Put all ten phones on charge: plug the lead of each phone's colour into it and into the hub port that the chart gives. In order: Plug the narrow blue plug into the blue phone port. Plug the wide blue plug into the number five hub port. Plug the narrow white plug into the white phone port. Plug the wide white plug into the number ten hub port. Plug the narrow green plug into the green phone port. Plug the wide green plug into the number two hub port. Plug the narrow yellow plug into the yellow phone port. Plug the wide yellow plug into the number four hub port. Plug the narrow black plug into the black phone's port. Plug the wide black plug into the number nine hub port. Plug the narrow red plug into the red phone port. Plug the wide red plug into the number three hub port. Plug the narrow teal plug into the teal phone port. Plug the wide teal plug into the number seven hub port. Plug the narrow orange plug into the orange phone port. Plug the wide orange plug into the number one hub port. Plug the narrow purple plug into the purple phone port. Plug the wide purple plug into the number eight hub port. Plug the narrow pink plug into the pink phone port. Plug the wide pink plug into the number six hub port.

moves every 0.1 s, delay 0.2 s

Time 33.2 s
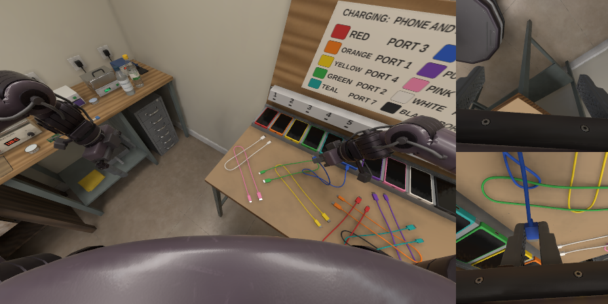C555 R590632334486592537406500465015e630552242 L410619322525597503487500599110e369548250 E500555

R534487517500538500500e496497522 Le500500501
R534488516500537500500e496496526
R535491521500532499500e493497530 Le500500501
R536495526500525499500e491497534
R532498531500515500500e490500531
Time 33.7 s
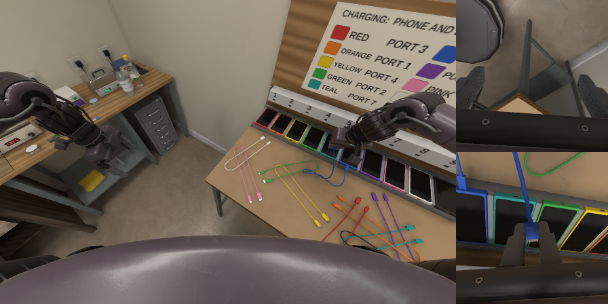C555 R609626346514592536406500535015e629552253 L410619321525597503487500599110e369549250 E500555

R526501531e490500528
R519503525e492500523
R513500519
R507499509
hold
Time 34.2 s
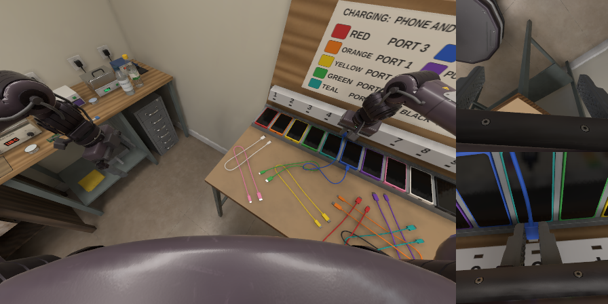C555 R625625361522592531418500557015e623550267 L410619321525597503487500599110e369549249 E500555

R500499499
hold
hold
R500499502
R501499504501499500500
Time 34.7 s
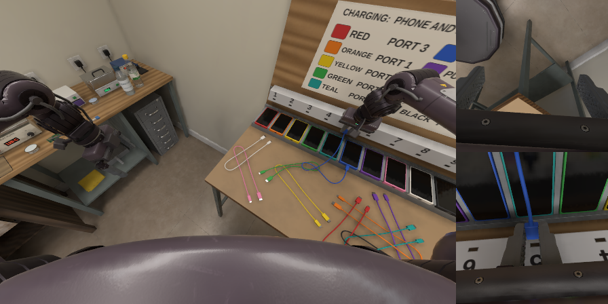C555 R627625364522592532418500557015e623551270 L410618321525597503487500599110e369549250 E500555

R502499504
R503499504
R503499504
R503499504
R504500505
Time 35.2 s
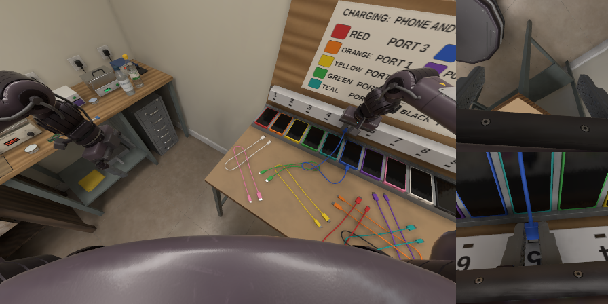C555 R628625367522592532417500556015e622551271 L410619321525597503487500599110e369549250 E500555

R504500507
R505500508
R506500508
R505500508
hold
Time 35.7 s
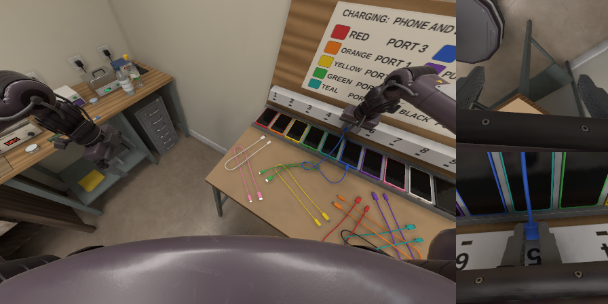C555 R629625369522592531417500556015e621551274 L410619322525597503487500599110e370549251 E500555

hold
R502500503
R501500501502500499512
hold
hold
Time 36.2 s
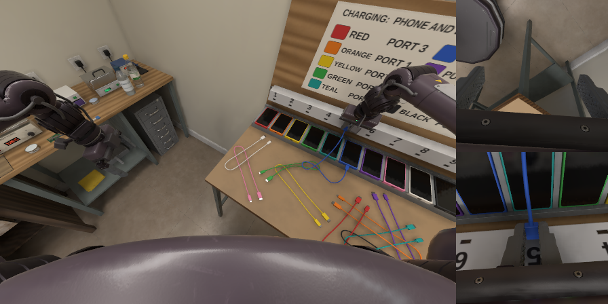C555 R629625369522592531417501556015e621551275 L410619322525597503487500599110e369549251 E500555

R501500501501500500500
hold
R500500500
R499497498
R497488494
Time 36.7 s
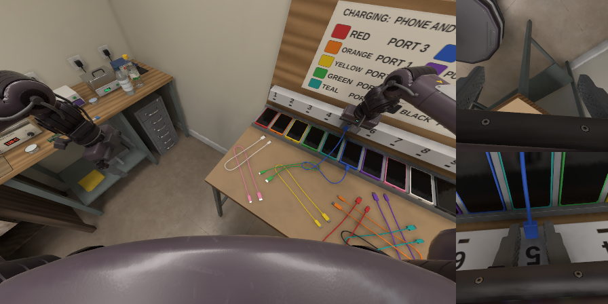C555 R629625369522592532418500557027e621551273 L410619321525597503487500599110e369549250 E500555

R494479490
R486477480
R476482472500501500500
R463495479500502500500
R452508490500504500500
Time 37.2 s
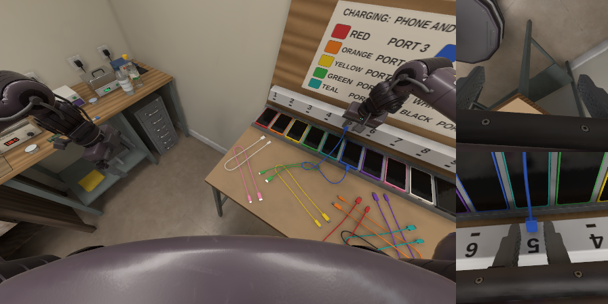C555 R625617362522592532418500557027e623549269 L410618321525597503487500599110e369549249 E500555

R447518503499505500500e485501529
R448523512499505500500
R450525514500505500500
R451526512500505500500
R451525512500505501500
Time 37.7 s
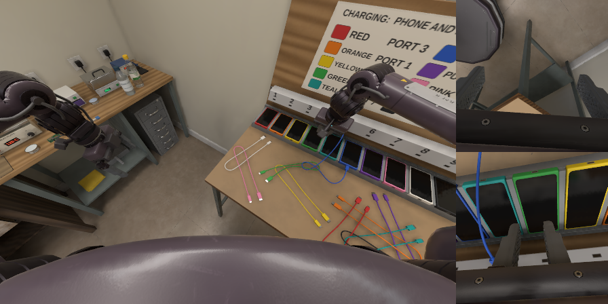C555 R598625362525592530422501563027e619550276 L410619321525597503487500599110e369549250 E500555

R451524513500504501500e463511536
R451524514500504500500e460520533
R451523515501505500497e457536527
R454523512500505500500e457540520
R460521509500504500500e458531516
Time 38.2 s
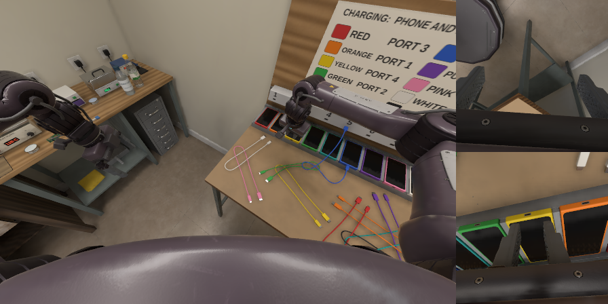C555 R570639370528592527429501570027e601558295 L410619321525597503487500599110e369549249 E500555

R470515507501503500500e467518511
R480510505501502500500e477509507
R490505502
hold
hold
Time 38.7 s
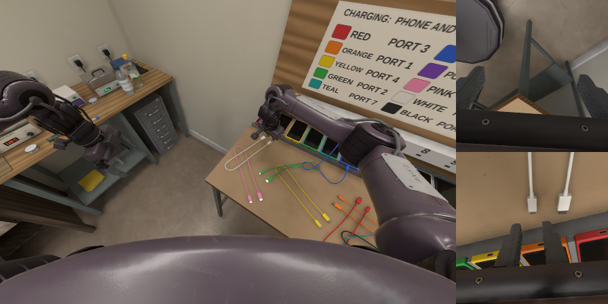C555 R553648375530592525433501575024e582572303 L410619321525597503487500599110e370549249 E500555

hold
hold
hold
R501511498500501500500
R501522498
R501524497500501500500
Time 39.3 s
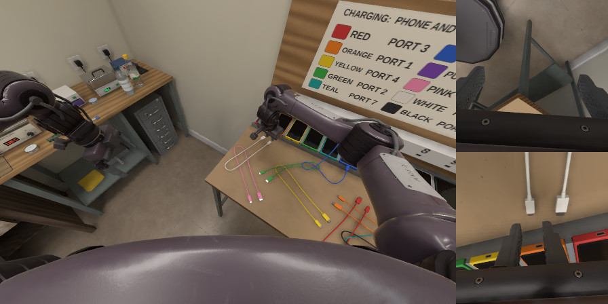C555 R553648375530592526433501575024e581572303 L410619321525597503487500599110e369549249 E500555

R501519498
R500512498
R501505498
R501501499
hold
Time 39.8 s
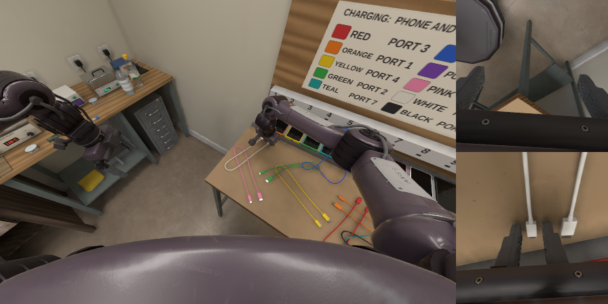C555 R552659375530592525435501576024e579577302 L410619321525597503487500599110e369549249 E500555

hold
R501501499500500501476
hold
hold
hold
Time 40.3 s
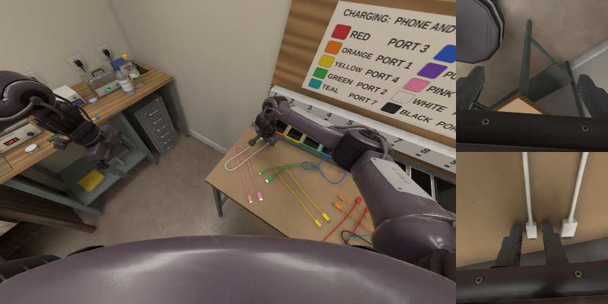C555 R553659375530592526435500576023e580577302 L410619321525597503487500599110e370549250 E500555

hold
hold
hold
hold
R501488499500492500500
R500475499500484499500
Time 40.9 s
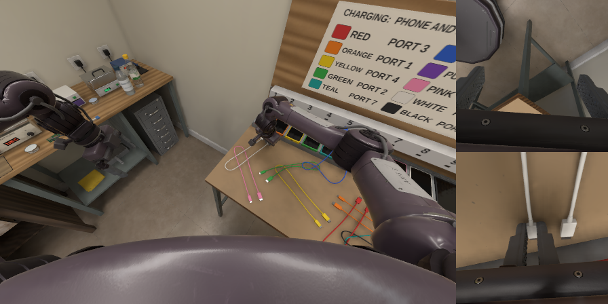C555 R552659375529592526435500576011e580577302 L410619321525597503487500599110e370549250 E500555

R498465497502483498500
R495462494504484497500
R491457491506486496500
R488453489508487495500e512477500
R485448490508486496500e510460503
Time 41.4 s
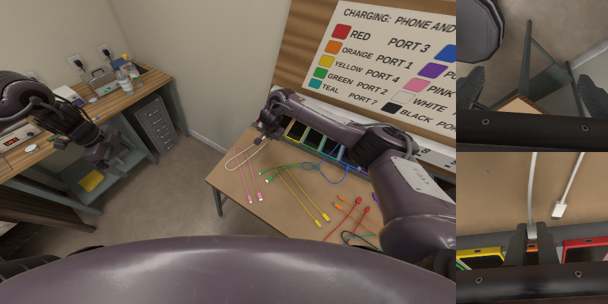C555 R551646374525590535418500557011e588572300 L410619321525597503487500599110e369549249 E500555

R483446491505483497500e509452502
R483444492500478499500e510447496
R483442493495473501500e513443490
R485440492491469502500e511442485
R488439490489467501500e507445482
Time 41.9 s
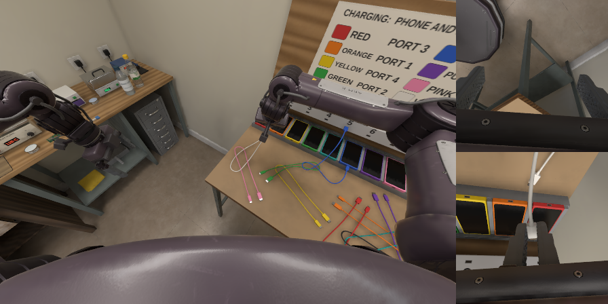C555 R542617369516584551404501528011e596550299 L410619321525597503487500599110e370549249 E500555

R492438487489467500500e500446481
R495438486491469499500e494446479
R494436488498478500500e495456479
R492435491505489503500e498466477
R489437494514503506500e504476476
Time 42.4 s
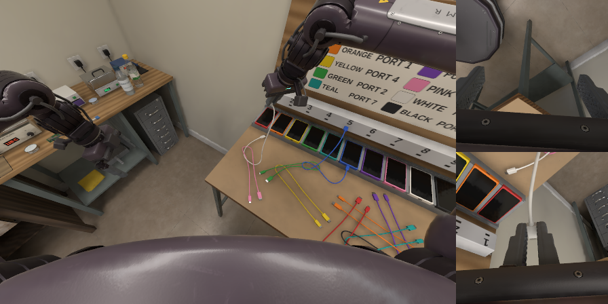C555 R536584363488593536405501468011e599519288 L410619321525597503487500599110e369549249 E500555

R488437497523513508500e508485478
R493436498527518508500e505487481
R498436497527520507500e498484484
R502438495523518504500e492481486
R504441493519514502500e489480487
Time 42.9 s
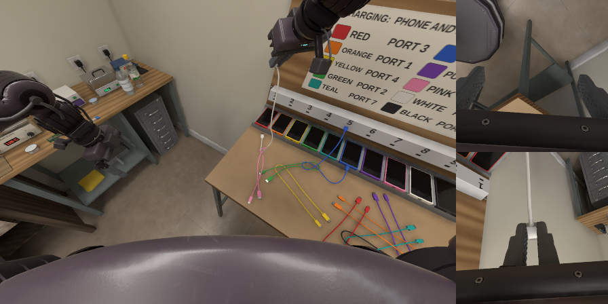C555 R530549361485575564403501475011e602507275 L410619321525597503487500599110e369549250 E500555

R504447494513509501500e488483489
R504454495508506500500e489486492
R504462497504503500500e490488494
R502467499e490487491
R502471499e489486489
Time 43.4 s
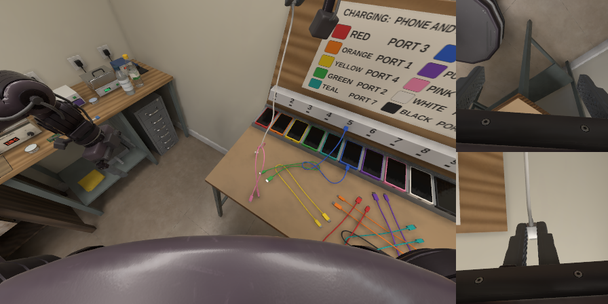C555 R532518358500551586400500499011e597497268 L410619321525597503487500599110e370549250 E500555

R501475498e490490492
R501485498e494495497
hold
hold
hold
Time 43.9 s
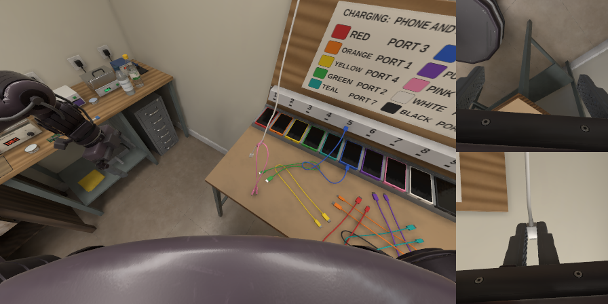C555 R532504358500550587400501500011e593491263 L410619321525597503487500599110e370549250 E500555

hold
hold
hold
R502499498
hold
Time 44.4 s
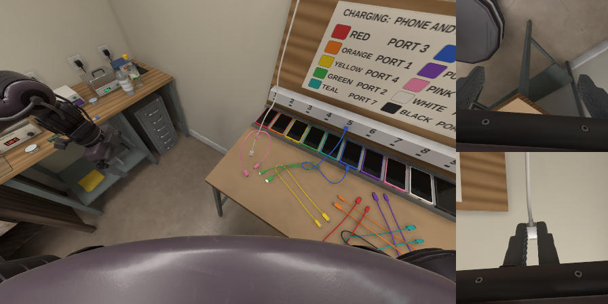C555 R532504358500550587400500500011e593491263 L410619321525597503487500599110e369549250 E500555

hold
hold
hold
hold
hold
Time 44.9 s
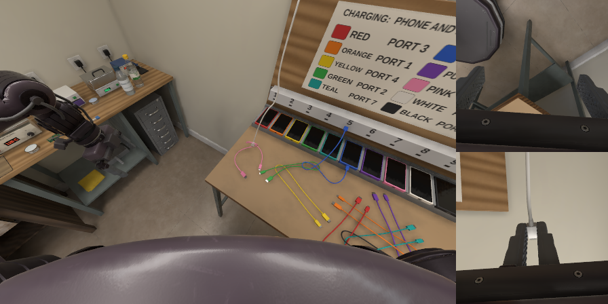C555 R532504358500550587400501500011e593491263 L410619321525597503487500599110e370549250 E500555

hold
hold
hold
hold
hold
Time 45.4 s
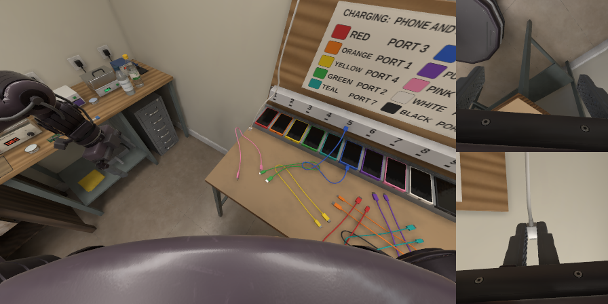C555 R532504358500550587400501500011e593491263 L410619321525597503487500599110e370549250 E500555

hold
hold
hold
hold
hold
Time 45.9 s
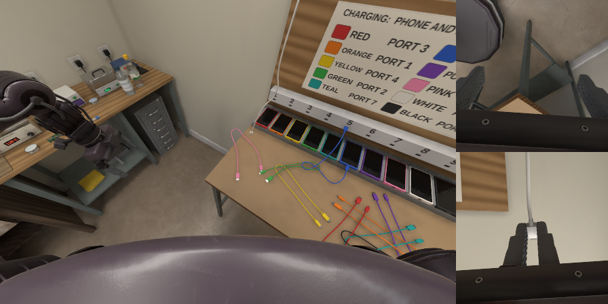C555 R532504358500550587400501500011e593491263 L410619321525597503487500599110e370549250 E500555

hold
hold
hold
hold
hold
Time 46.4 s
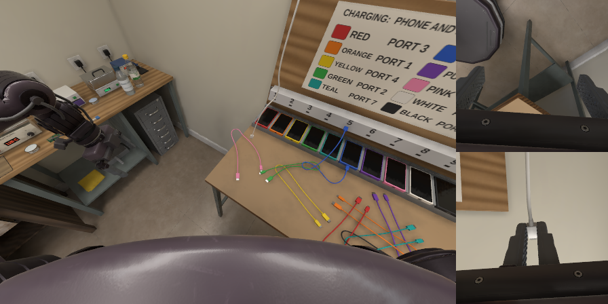C555 R532504358500550587400501500011e593491263 L410619321525597503487500599110e370549250 E500555

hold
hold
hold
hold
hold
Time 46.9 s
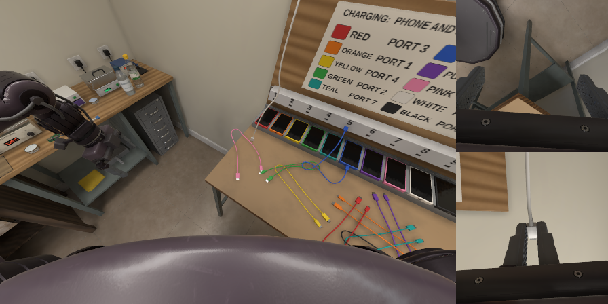C555 R532504358500550587400501500011e593491263 L410619321525597503487500599110e370549250 E500555

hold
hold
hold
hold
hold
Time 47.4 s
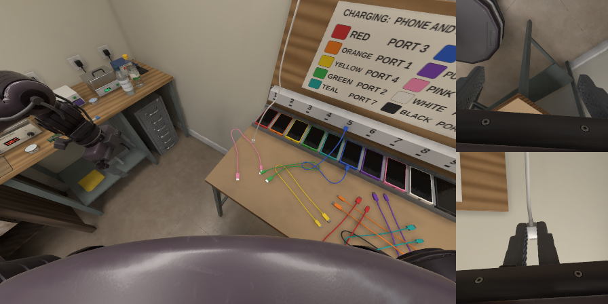C555 R532504358500550587400501500011e593491263 L410619321525597503487500599110e370549250 E500555

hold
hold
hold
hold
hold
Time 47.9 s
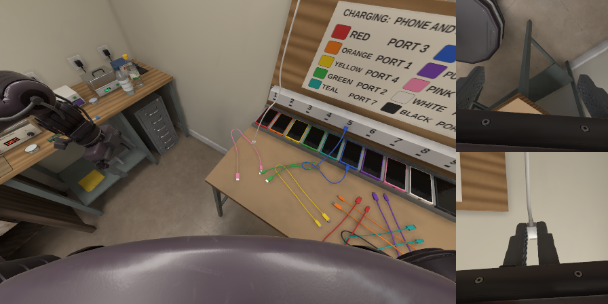C555 R532504358500550587400501500011e593491263 L410619321525597503487500599110e370549250 E500555

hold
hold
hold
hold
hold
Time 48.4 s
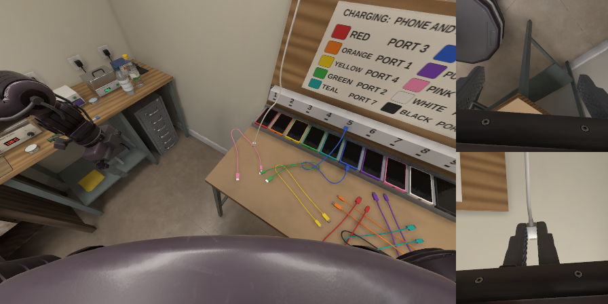C555 R532504358500550587400501500011e593491263 L410619321525597503487500599110e370549250 E500555

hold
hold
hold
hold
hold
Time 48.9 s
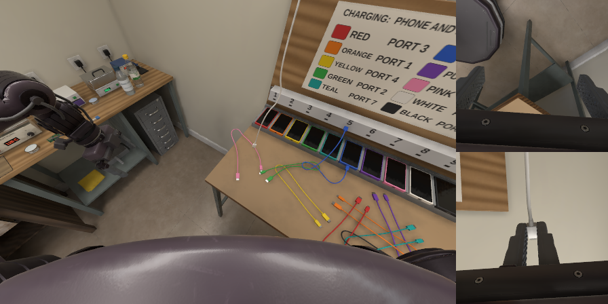C555 R532504358500550587400501500011e593491263 L410619321525597503487500599110e370549250 E500555

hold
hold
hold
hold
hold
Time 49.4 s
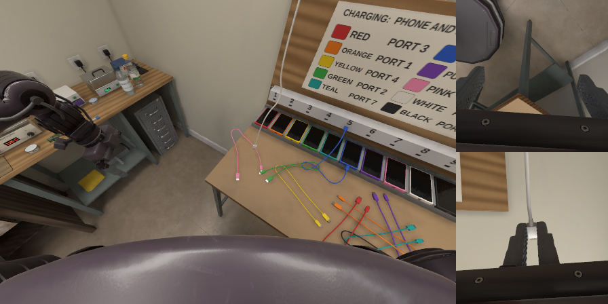C555 R532504358500550587400501500011e593491263 L410619321525597503487500599110e370549250 E500555

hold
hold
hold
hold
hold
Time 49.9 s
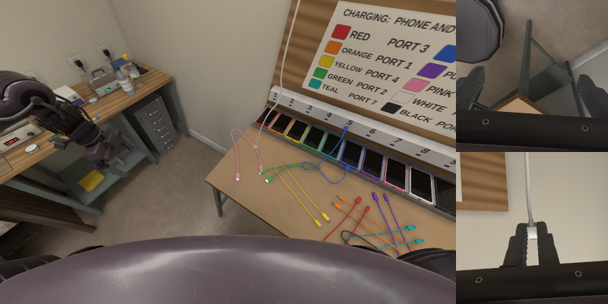C555 R532504358500550587400501500011e593491263 L410619321525597503487500599110e370549250 E500555

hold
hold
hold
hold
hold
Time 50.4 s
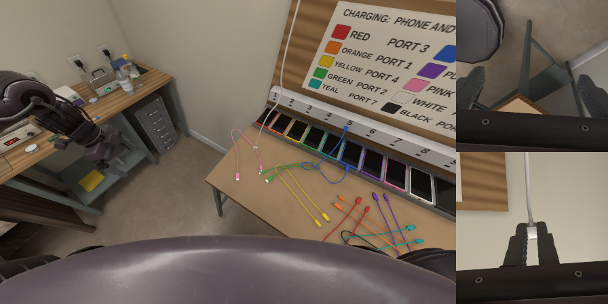C555 R532504358500550587400501500011e593491263 L410619321525597503487500599110e370549250 E500555

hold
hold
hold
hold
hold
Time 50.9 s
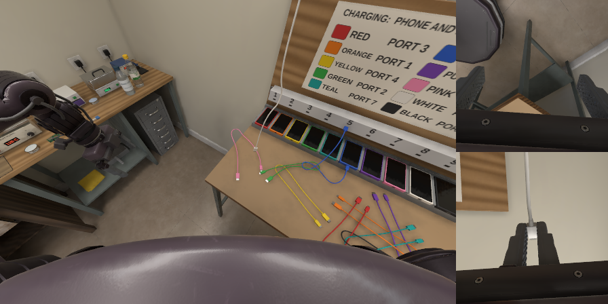C555 R532504358500550587400501500011e593491263 L410619321525597503487500599110e370549250 E500555

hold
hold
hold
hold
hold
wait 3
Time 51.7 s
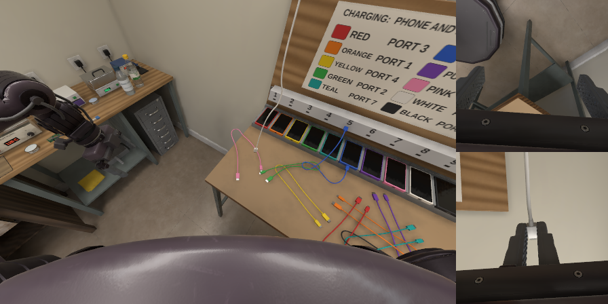C555 R532504358500550587400501500011e593491263 L410619321525597503487500599110e370549250 E500555

R498511490501491500500
R495523480501481500500
R494530472501474501500
R491533466500470501500
R486532462501466501500
R482529460501463501500
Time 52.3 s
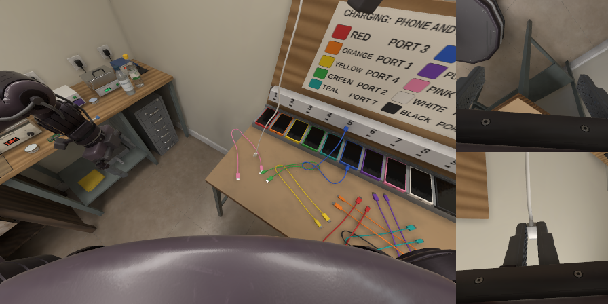C555 R530513351479549585403501476011e608502261 L410619321525597503487500599110e370549250 E500555

R482526457501462501500
R485524453501462501500
R492523451500463501500
R500523453500466500500
R514527464499476498500
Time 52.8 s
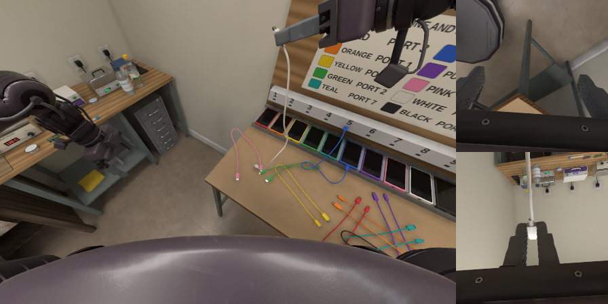C555 R521529329430547554440501420011e626530252 L410619322525597503487500599110e369549250 E500555

R528532479497489495500
R540534499496505492500
R547532516496519489500
R550529523495526489500
R549525522494527490500
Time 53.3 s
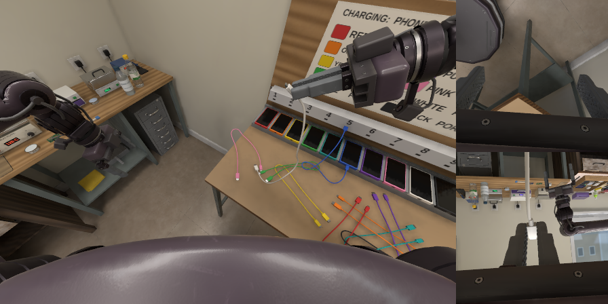C555 R532545315420553529466500406011e630546242 L410619322525597503487500599110e369549250 E500555

R541519515495522492500
R530513509496515494500
R516506504498509497500
hold
hold
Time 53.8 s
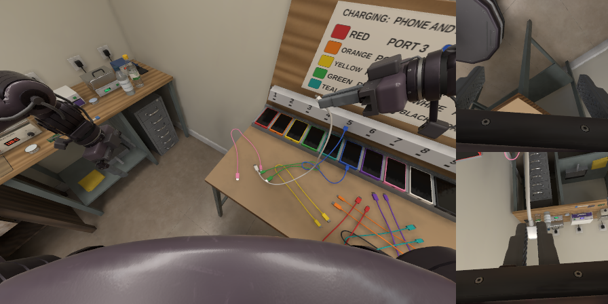C555 R554557325446567551432500427011e630549239 L410619322525597503487500599110e369549250 E500555

hold
hold
hold
R500499500
hold
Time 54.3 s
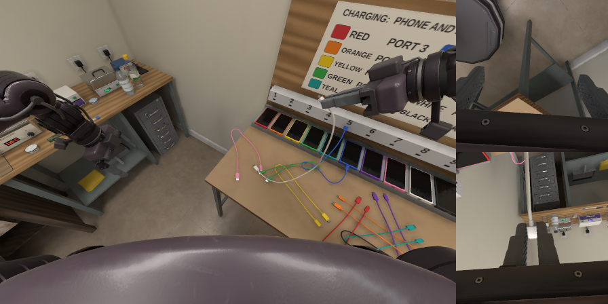C555 R556558326448568552429501429011e631549239 L410619322525597503487500599110e369549250 E500555

hold
hold
hold
hold
hold
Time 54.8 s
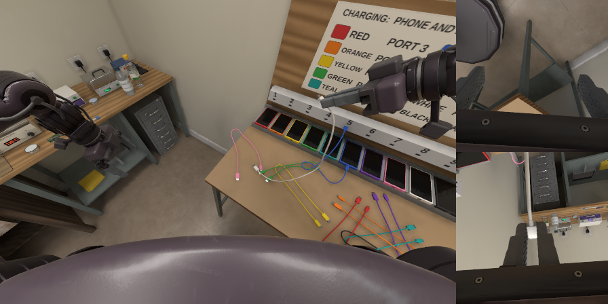C555 R556558326448568552429501429011e631549239 L410619322525597503487500599110e369549250 E500555

B500499499
B501492491
B502479476
R504501499 B503465461
B504454449
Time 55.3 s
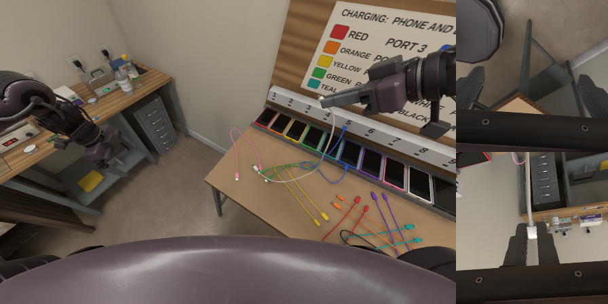C555 R556557326449568552429501429011e632549239 L410619322525597503487500599110e371549250 E500555

B504448442
B504446441
B503450445
B503459454
B502472467
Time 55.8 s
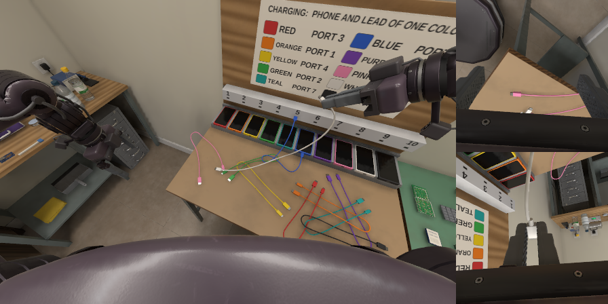C555 R556558326448568552429500429011e630549238 L410618321524597503487500599110e368549249 E500555

B501486483
hold
hold
hold
hold
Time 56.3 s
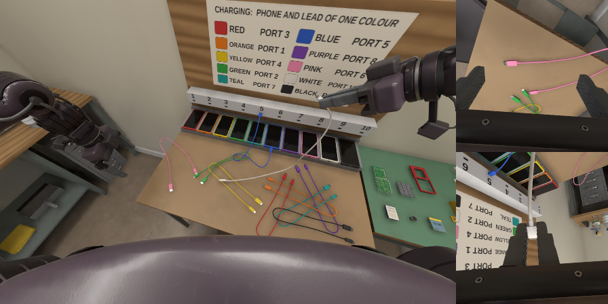C555 R554558326448568552429500429011e629548239 L408618321524597503487500599110e367549250 E500555

R506500499
hold
hold
hold
hold
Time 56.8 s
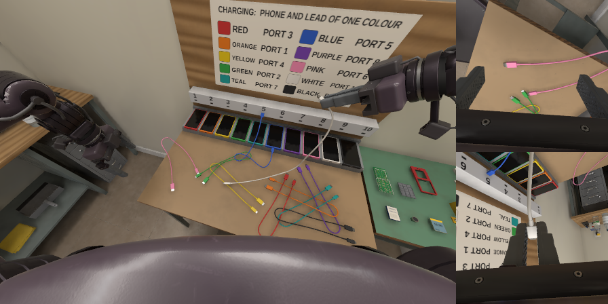C555 R555558326448568552429500429011e630549239 L410619322525597503487500599110e369549250 E500555

hold
hold
hold
hold
hold
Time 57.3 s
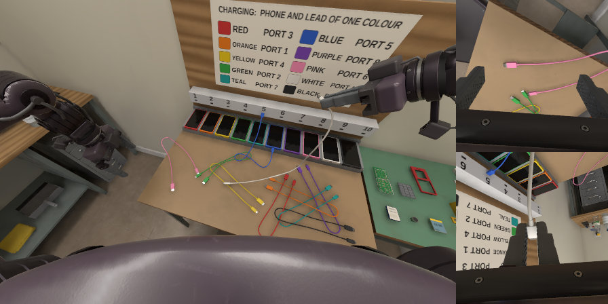C555 R555558326448568552429501429011e631549239 L410619322525597503487500599110e369549250 E500555

hold
hold
hold
hold
hold
